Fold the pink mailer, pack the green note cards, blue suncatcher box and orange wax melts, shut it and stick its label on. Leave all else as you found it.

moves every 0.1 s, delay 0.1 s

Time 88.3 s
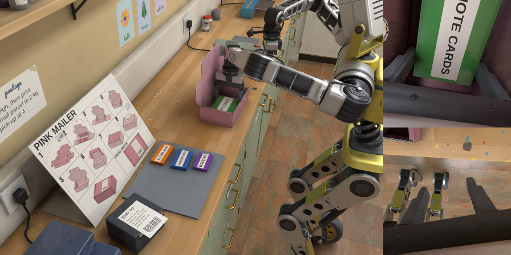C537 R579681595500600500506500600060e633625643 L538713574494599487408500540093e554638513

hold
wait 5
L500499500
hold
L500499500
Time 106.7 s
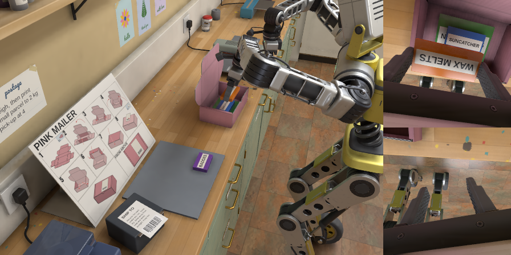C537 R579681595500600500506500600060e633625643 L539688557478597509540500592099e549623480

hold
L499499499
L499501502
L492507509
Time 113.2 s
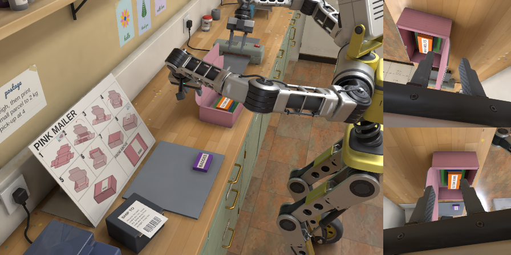C537 R541670612480585452595505469041e622631639 L502677535524583551408502540041e546635463

R481533482496506498496 L507524514500500501495
R490535479 L504514508
R493528483501500501491 L502504503500501500470
R496515490 L501500500
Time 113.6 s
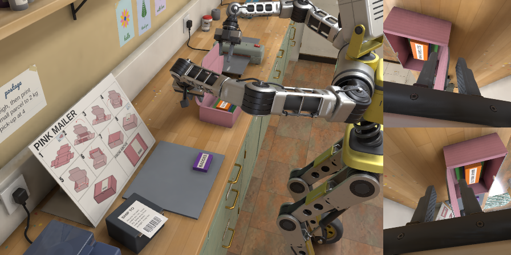C537 R533683606479583448592498460030e617637636 L505686540523583551408501540016e545637464

R499505496 L500500500500500500500
hold
R501500500500500500470
hold
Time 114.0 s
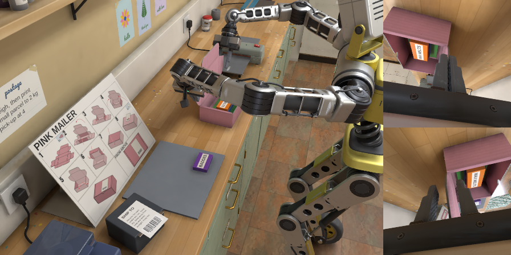C537 R532686604478583449592499460030e616637636 L505686540523583551408501540002e545637464

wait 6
R500499501
hold
hold
R502499499500508500500 L503500498500492500500
R505499497500517500500 L506500497499483500500
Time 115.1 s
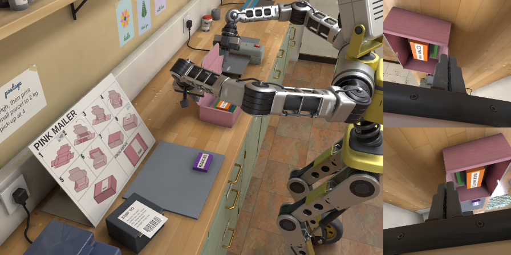C537 R533686604479583449592499460002e616637636 L505686540523583551408501540002e545637464

R509499494501526500500 L510500497499474500500
R510499493501533500500e528475510 L512500498499467500500
R510499490501534501500e522465501 L514500500499465501500e516474476
R508499489500533501500e514459492 L514501501499466501500e516466489
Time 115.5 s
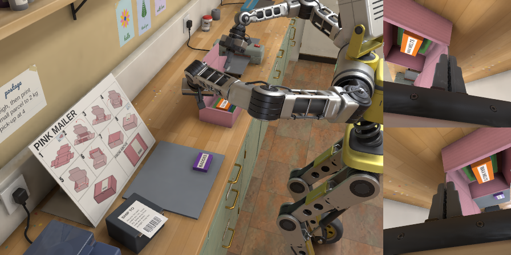C537 R535686602462583460572500430002e626631641 L508686540503583556400500505002e550633451

R507500489500531501500e505458483 L513501502500469501500e514464500
R505500489501528502500 L511501503500473501500e512464509
R503500490501525502500 L510501503501475501500e512463518
R503500490500524502500e490467468 L509502503501476501500e511467521
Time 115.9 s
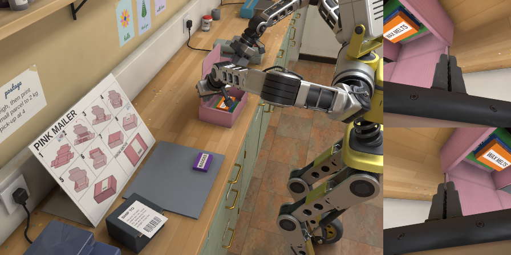C537 R539686598445582482533501406002e630613635 L514686540476582553408498460002e556618449

R503502491500524502500e489482476 L509502504501477501500e506480520
R501502491500523503500e487497487 L508503505502477502500e498495515
R500502491500523504500e485507495 L508503506502477503500e492506512
R500503490500524505500e481514497 L508504506503475503500e487514513
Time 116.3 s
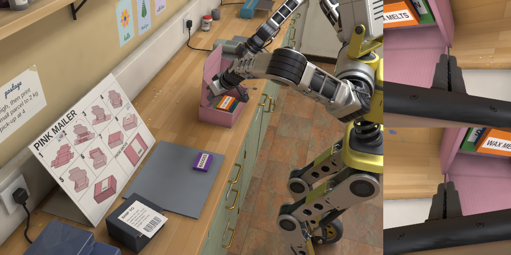C537 R540686594439579503499502400002e625605625 L518686542457579543427497431002e559609457

R500503488500527507500e474520495 L508505507505473505500e483520519
R500504489500525510500e473517489 L507505507507475507500e485517524
R501506492501518511500 L506506505507482508500
R503506495503510511500 L505507501507490510500
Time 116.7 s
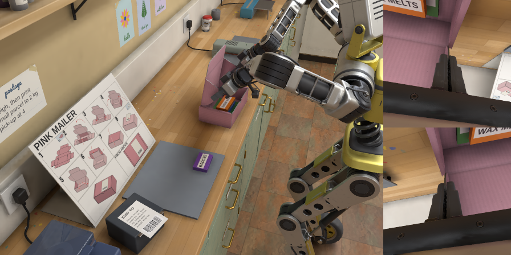C537 R540688589435570529459500409002e613612620 L521688545435570528460500408002e552616466

R505508496504504513500 L505508499506496512500
R505509498506500514500 L504509498506499514500
R505510499507499514500 L504509497505500515500
R504510499507498513500e485513491 L503509497504502515500e493515512
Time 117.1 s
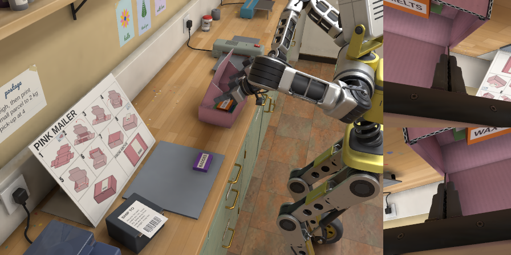C537 R541690588426556537454498411002e609615618 L523690545423556530465503406002e549621469

R504509500507497512500e486513490 L502509498504503514500e497506519
R504508500506497509500e489511492 L501507498502502511500e501495524
L501503499501501505500e503493517
hold
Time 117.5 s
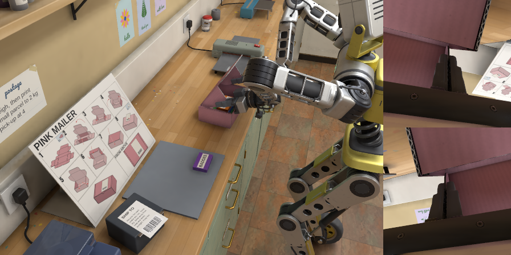C537 R543694588415537538458499409002e603621614 L524694544415537537461502408002e548624477

hold
hold
R500502500500500499513
hold
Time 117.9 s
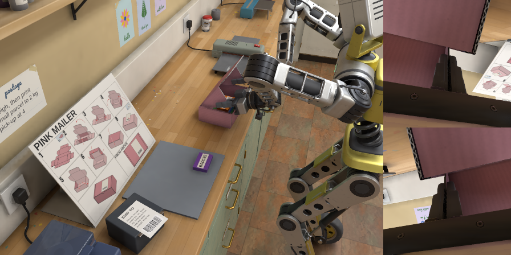C537 R543694588415536538459500409014e602621614 L525694544414536537461501408002e548623478

hold
R500499501499500500500
R509495497500499499500
R528486489501499497500
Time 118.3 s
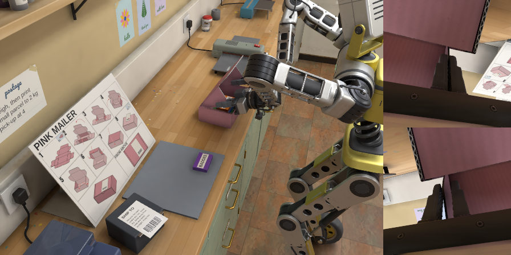C537 R544694588415537538459499409015e603621614 L525694544415537537461501408002e548623478

R537476488505496491500e517471499
R531471497512491481500e535454504
R521470507516486473503e552449510
R513472511516484470500
